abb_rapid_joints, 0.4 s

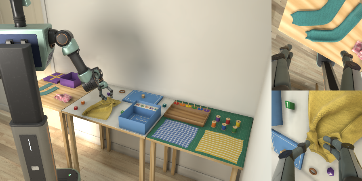R joints -10 25 96 2 -91 -78, 352 -460 874, -6 -39 -92, 14 91 -39, 34, tips 0 -26 146, 12 25 147, -12 25 147. L joints 24 0 77 0 -101 90, 545 238 946, 0 0 -100, 0 -100 0, 126, tips 0 75 145, 12 -74 147, -12 -74 147. Torso joints 881. Base. Camera -1449 -622 1819, 90 -3 -44, -3 -100 0
T_ROB_R: MoveAbsJ [-9.8,24.9,96.4,2.1,-90.8,-78.0], vmax, fine, tool0;
T_ROB_R: g_MoveTo 34.1;
T_ROB_R: Set_thumb [0.0,-26.1,145.7];
T_ROB_R: Set_index [11.5,25.0,146.6];
T_ROB_R: Set_middle [-11.5,25.1,146.7];
T_ROB_L: MoveAbsJ [23.9,0.0,77.3,0.0,-101.2,90.0], vmax, fine, tool0;
T_ROB_L: g_MoveTo 126.1;
T_ROB_L: Set_thumb [0.0,75.1,145.4];
T_ROB_L: Set_index [11.5,-74.1,146.5];
T_ROB_L: Set_middle [-11.5,-74.1,146.5];
Set_torso [881.5];
Set_base [0.0,0.0,0.0];

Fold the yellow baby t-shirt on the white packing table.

T_ROB_R: MoveAbsJ [-28.5,43.8,109.6,27.0,-80.9,-64.1], vmax, fine, tool0;
T_ROB_R: g_MoveTo 34.3;
T_ROB_R: Set_thumb [0.0,-26.3,145.6];
T_ROB_R: Set_index [11.5,24.4,146.6];
T_ROB_R: Set_middle [-11.5,25.3,146.7];
T_ROB_L: MoveAbsJ [24.0,0.0,77.1,0.0,-101.1,90.0], vmax, fine, tool0;
Set_base [0.0,-0.1,0.0];
